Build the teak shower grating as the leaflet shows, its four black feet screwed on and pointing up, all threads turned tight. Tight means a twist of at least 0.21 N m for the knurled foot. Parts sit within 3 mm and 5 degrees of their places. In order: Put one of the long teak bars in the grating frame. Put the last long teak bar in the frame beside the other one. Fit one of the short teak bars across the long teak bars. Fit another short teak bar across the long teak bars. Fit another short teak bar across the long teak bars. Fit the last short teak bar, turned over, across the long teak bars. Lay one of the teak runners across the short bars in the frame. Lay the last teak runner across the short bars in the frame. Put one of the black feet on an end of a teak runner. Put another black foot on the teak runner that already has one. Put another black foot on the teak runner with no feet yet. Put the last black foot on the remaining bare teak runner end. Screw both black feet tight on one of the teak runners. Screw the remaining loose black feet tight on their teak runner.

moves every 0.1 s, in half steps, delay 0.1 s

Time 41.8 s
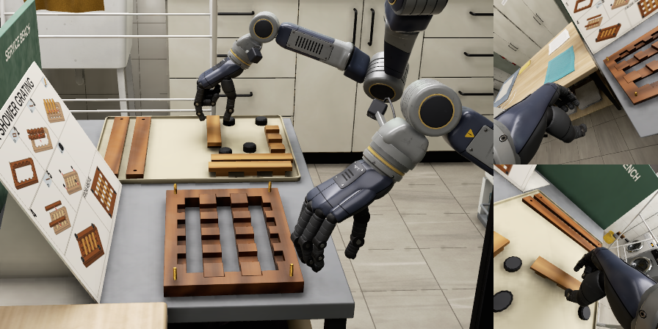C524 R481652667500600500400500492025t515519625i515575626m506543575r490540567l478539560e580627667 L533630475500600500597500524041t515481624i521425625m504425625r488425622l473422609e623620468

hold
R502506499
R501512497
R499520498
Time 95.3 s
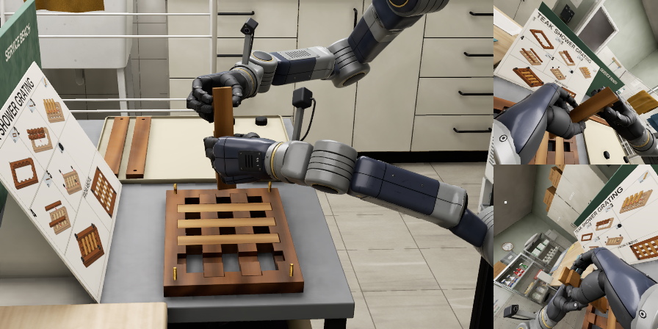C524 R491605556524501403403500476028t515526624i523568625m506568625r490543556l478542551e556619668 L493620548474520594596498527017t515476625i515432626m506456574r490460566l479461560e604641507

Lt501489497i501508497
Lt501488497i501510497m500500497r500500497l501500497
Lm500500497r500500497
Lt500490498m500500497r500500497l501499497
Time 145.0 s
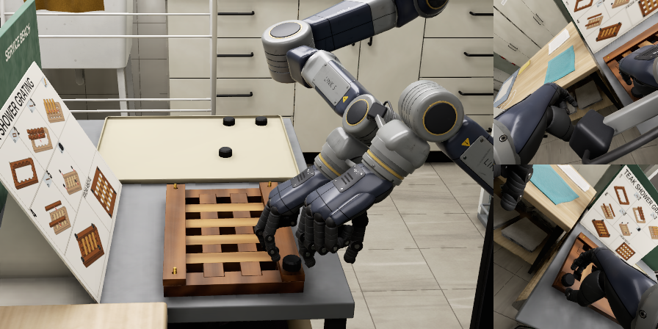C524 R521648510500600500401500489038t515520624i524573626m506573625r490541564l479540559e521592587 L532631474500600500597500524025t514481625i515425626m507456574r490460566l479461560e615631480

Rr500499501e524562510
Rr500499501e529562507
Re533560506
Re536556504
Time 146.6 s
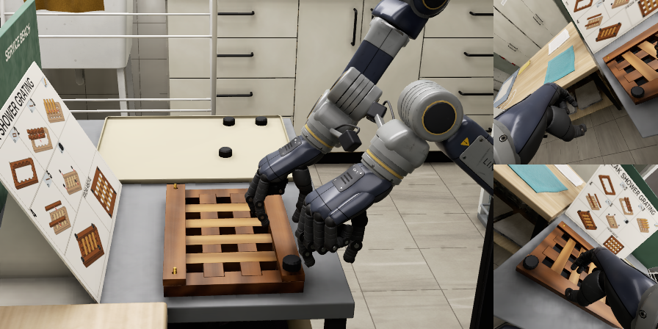C524 R516646538500600500401500487039t515520624i524573626m506574625r490540566l478539560e549634614 L532631475500600500597500524025t514481625i515425626m507456574r490460566l479461560e615631480

R481500614500498500500e568532578
R481498614500496500500
R480498617
R480500617502498499500
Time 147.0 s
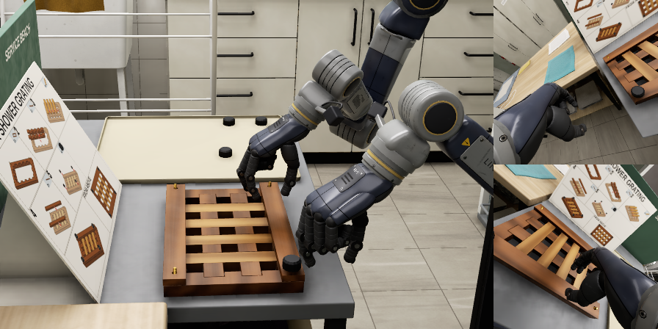C524 R512646563500600499401500484039t515520624i524573626m506574625r490540566l478539560e568641627 L532631474500600500597500524025t514481625i515425626m507456574r490460566l479461560e615631480

R480500617503496501500
R479500615
R479500615500496500500
R480500617
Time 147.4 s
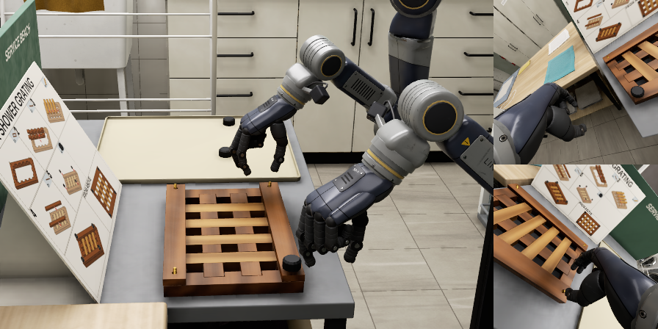C524 R507646588500600499402500482039t515520624i524573626m506574625r490540566l478539560e588642623 L532631474500600500597500524025t514481625i515425626m507456574r490460566l479461560e615631480

R480500617503496501500
R480500617
R480500617502496499500
R482500616
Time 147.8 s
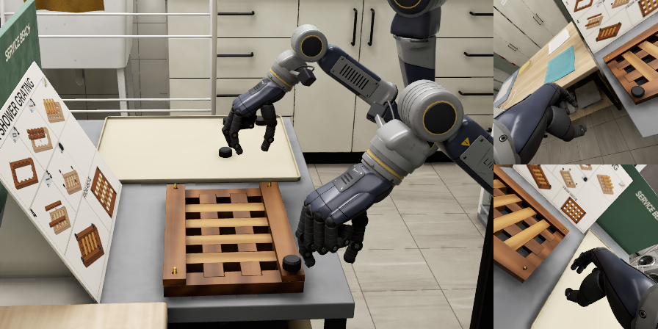C524 R503646614500600500402500480039t515520624i524573626m506574625r490540566l478539560e587642621 L532631474500600500597500524025t514481625i515425626m507456574r490460566l479461560e615631480

R482500616500498500500
R481500614500496500500
R479500615e461494556
R480500617501498502500e464490563
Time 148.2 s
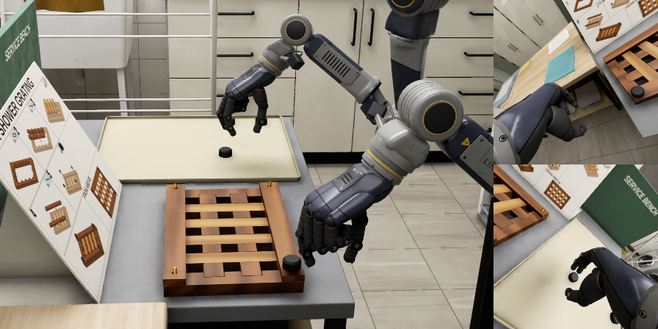C524 R498646639500600500403500477039t515520624i524573626m506574625r490540566l478539560e579642630 L532631474500600500597500524025t514481625i515425626m507456574r490460566l479461560e615631480

R482500616501498502500e466486564
R481500614500496500500
R481498614
R483500609502498499500
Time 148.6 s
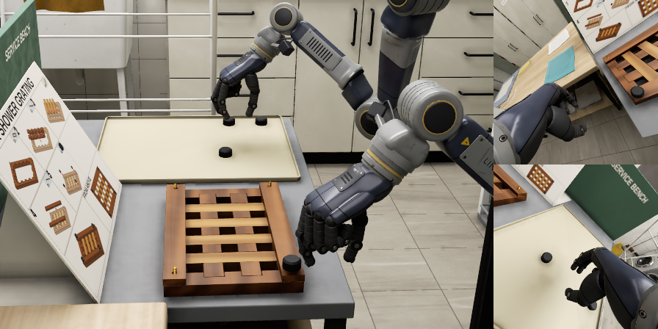C524 R494647665500600499403500474039t515520624i524573626m506574625r490540566l478539560e571638645 L532631475500600500597500524025t514481625i515425626m507456574r490460566l479461560e615631480

R484506600503498501500
R488514579501498502500
R494524552
R497526529
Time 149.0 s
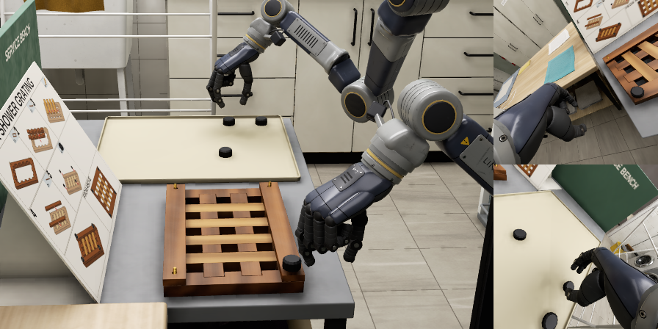C524 R490649684500600499404500473039t515520624i524573626m506574625r490540566l478539560e567633653 L532631475500600500597500524025t514481625i515425626m507456574r490460566l479461560e615631480

R499520513
R502512504
hold
R502500499
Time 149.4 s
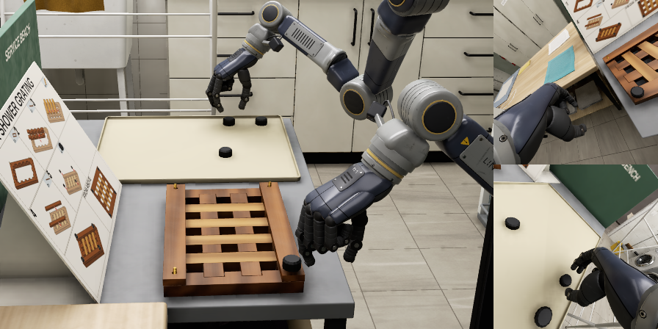C524 R490653687500600500404500473039t515520624i524573626m506574625r490540566l478539560e567633653 L532631475500600500597500524025t514481625i515425626m507456574r490460566l479461560e615631480

hold
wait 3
R503498497
hold
hold
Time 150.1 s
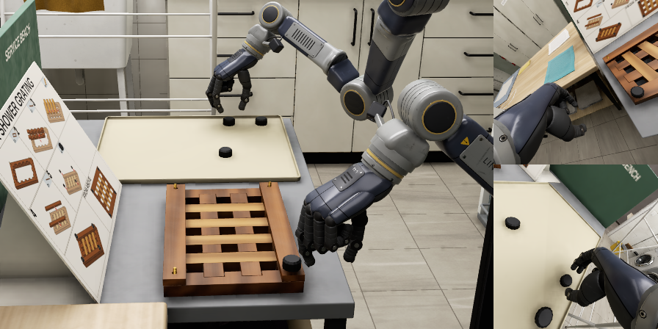C524 R490653687500600500404500473039t515520624i524573626m506574625r490540566l478539560e567634653 L532631475500600500597500524025t514481625i515425626m507456574r490460566l479461560e615631480

R502500499
R499504498
R499512498500498500500
R499520498
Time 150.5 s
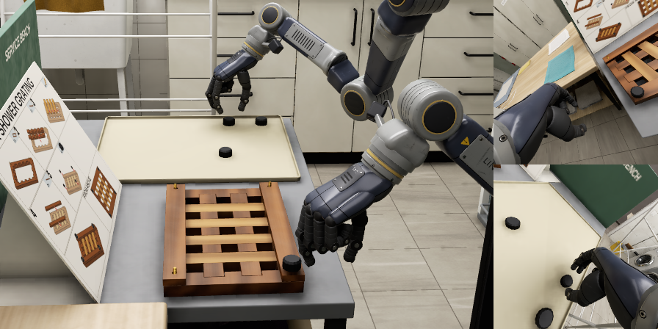C524 R489654687500600500404500472039t515520624i524573626m506574625r490540566l478539560e567634653 L532631475500600500597500524025t514481625i515425626m507456574r490460566l479461560e615631480

R497526499
R499526498
R501524497
R502516499
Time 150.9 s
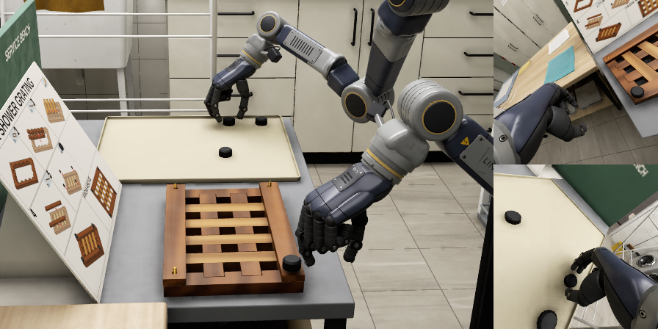C524 R489660686500600500404500472039t515520624i524574626m506574625r490540566l478539560e568635651 L532631475500600500597500524025t514481625i515425626m507456574r490460566l479461560e615631480

R502508499
hold
hold
R503500501t500504500i500495500m500496500
Rt500505500i500494500
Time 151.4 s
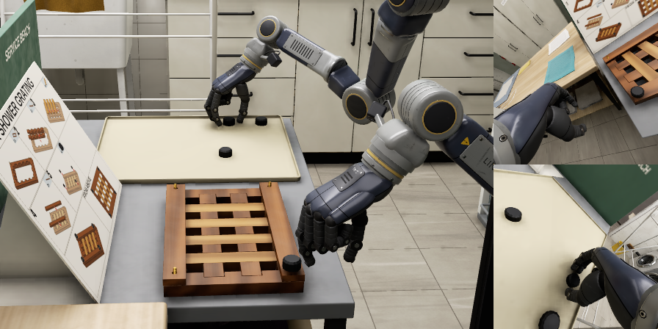C524 R489661686500600500404500472037t515521624i524573626m506573625r490540566l478539560e568635651 L532631475500600500597500524025t514481625i515425626m507456574r490460566l479461560e615631480

Rt500505500i500494500m500496500
Rt500504500i500494500m500496500
Rt500504500i500494500m500496500
Rt500504500i500494499m500496500
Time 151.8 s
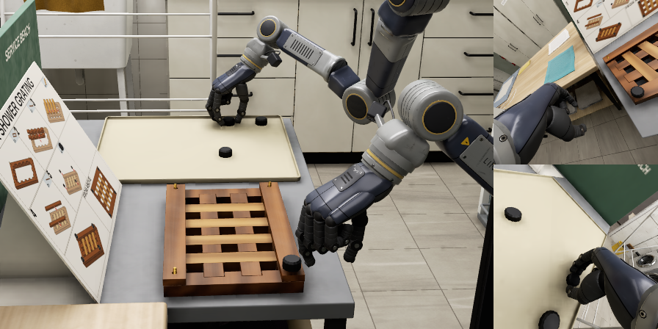C524 R489661686500600500404500472026t515526624i524566626m506568625r490540566l478539560e568635651 L532631475500600500597500524025t514481625i515425626m507456574r490460566l479461560e615631480

Rt500499500i500493499m500496500
Rt500503499i499497499m500499500
Rt501508498i499497499m500499499r500500499l501501499
Rt501514497i499496499m500498499r500500497l501500497
